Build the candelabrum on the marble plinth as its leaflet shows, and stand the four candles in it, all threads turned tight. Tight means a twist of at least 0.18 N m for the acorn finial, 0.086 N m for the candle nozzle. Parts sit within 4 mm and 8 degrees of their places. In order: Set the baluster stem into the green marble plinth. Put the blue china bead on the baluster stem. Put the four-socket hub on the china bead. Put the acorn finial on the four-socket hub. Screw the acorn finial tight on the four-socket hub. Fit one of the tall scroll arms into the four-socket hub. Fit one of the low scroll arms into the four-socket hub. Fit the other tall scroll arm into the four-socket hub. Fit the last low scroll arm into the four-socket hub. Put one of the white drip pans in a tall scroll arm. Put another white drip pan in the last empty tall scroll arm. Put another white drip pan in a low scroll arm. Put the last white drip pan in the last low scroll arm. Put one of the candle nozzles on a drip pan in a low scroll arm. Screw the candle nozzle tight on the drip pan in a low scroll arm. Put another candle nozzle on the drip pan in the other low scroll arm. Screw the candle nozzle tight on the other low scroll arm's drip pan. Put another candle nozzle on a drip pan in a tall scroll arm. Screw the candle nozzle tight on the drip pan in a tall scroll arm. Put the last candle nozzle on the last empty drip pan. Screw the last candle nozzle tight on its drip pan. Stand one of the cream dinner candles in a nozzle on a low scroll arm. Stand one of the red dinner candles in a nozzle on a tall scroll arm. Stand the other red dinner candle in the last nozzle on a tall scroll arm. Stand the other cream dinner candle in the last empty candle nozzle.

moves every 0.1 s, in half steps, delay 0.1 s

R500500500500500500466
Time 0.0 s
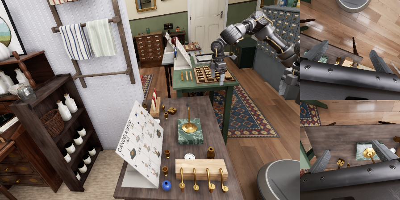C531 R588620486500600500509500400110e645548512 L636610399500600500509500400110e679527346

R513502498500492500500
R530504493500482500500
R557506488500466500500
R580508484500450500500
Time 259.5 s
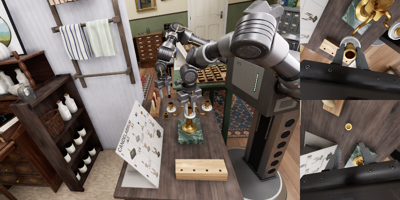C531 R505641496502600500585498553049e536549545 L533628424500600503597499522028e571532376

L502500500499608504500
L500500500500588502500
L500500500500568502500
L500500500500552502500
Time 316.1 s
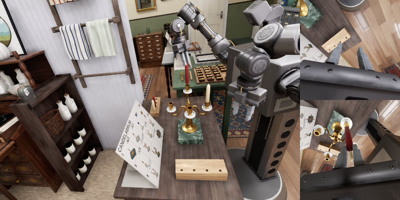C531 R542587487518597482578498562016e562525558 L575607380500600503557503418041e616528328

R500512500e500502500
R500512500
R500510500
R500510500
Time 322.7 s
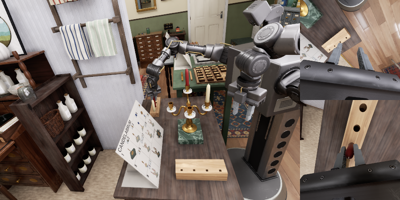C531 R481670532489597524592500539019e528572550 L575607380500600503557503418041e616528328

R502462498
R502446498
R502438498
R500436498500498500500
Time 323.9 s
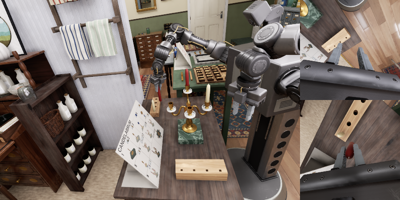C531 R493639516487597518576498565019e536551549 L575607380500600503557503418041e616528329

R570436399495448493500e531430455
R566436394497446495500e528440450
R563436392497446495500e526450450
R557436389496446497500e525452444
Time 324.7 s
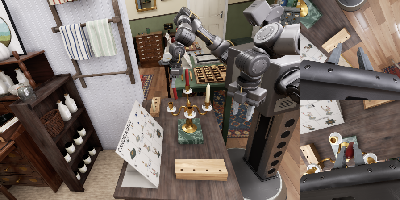C531 R519612471484599502508499600019e547528529 L575607380500600503557503418041e616528329

R534436382497448504500e535466423
R530436380497446504500
R530436382499448506500
R528436381499450506500
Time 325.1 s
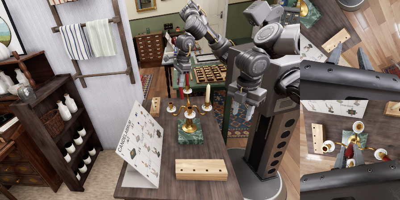C531 R526599447482598495472500596019e555521513 L575607380500600503557503418041e616528329

R527440387499452506500
R523456400499458506500
R517474422499466506500
R508502455497480504500
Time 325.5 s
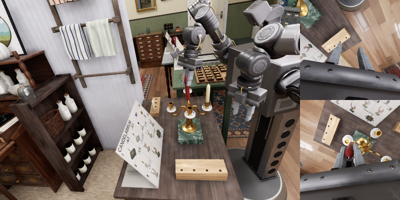C531 R531589425480597489443498582019e564518497 L575607379500600503557503418041e616528329

R503522484498490502500
R500524500
hold
hold
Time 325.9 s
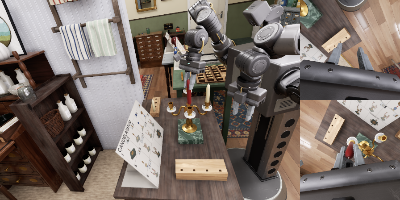C531 R532591421480597487438498578019e563519493 L575607380500600503557503418041e616528328

hold
hold
R500502502
R501506504
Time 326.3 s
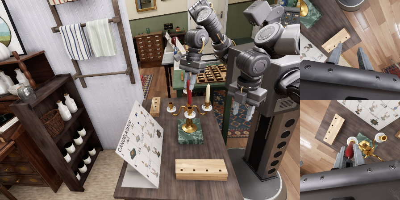C531 R532591421480597487438498578019e563519493 L575607380500600503557503418041e616528328

R502510502
R502512500
R502512500
R502510500
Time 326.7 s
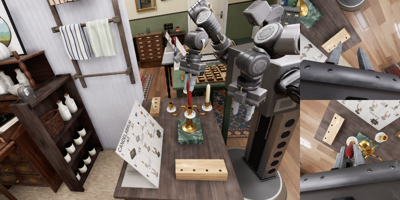C531 R532593422480597487438498578019e562520493 L575607380500600503557503418041e616528328

R500510502
R500510502
R500512500
R500512500
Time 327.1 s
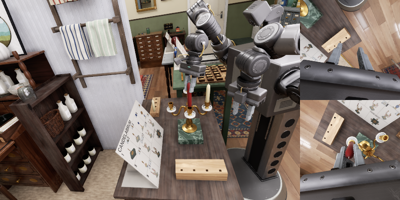C531 R533596422480597487438498578019e561521493 L575607380500600503557503418041e616528328

R500512500
R500510500
R502510502
R502510502
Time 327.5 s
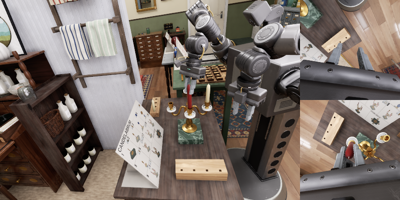C531 R533598422480597487438498578019e560522493 L575607380500600503557503418041e616528328

R500512502
R500512500
R500512500
R500510500
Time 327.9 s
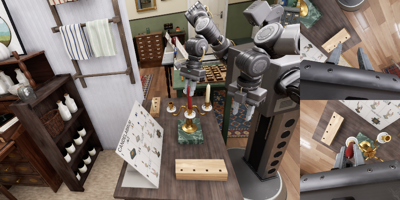C531 R533600422480597487438498578019e559523493 L575607380500600503557503418041e616528328

R500510502
R502512502
R500512502
R500510500
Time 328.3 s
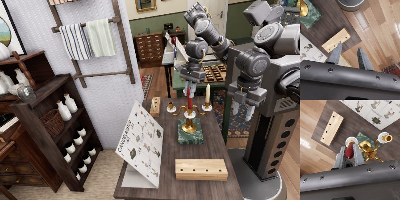C531 R533603422480597487438498578019e557524493 L575607380500600503557503418041e616528328

R500508500
hold
hold
hold
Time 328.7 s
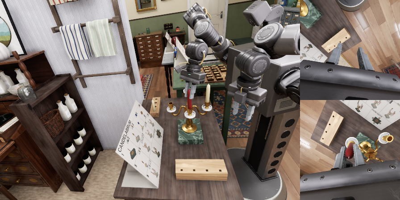C531 R533604422480597487438498578019e557524493 L575607380500600503557503418041e616528328

R500500500500502500513
hold
hold
hold
hold
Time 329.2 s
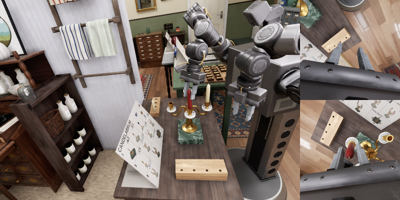C531 R533604422480597487439498579032e557525493 L575607380500600503557503418041e616528328

hold
R504488503
R507468505
R511444508
R516422511
R512426525498504500508
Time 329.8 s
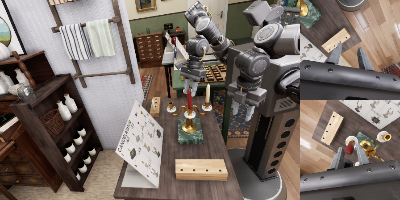C531 R533601422480597487439498579032e559522494 L575607380500600503557503418041e616528328

R498448544499516496500
R473490568498528491500
R451532587496540489500
R439562599496546489500
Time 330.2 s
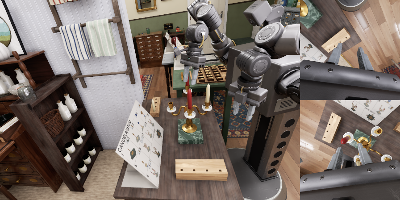C531 R533588431481597488447500585040e562518502 L575607379500600503557503418041e616528328

R436570602496548489500e443538579
R438570602496548489500e449540578
R443568601498548489500
R441568601498548489500
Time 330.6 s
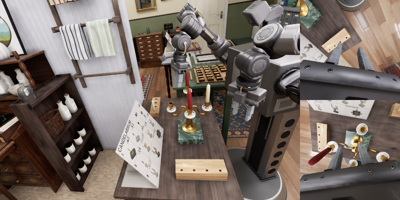C531 R521601450485598490477506597040e550525518 L575607380500600503557503418041e616528328

R438570602498550489500
R438572602500550490500
R439570600500548490500
R439568599500548490500e476548553
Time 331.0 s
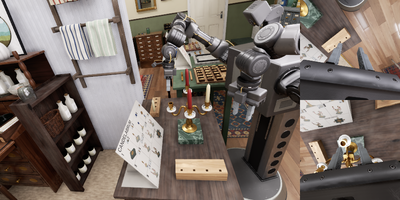C531 R509615471490599493511508599040e542536532 L575607380500600503557503418041e616528328

R441568601501550492500
R441568601503550492500
R439570600503548492500
R439568600501548492500
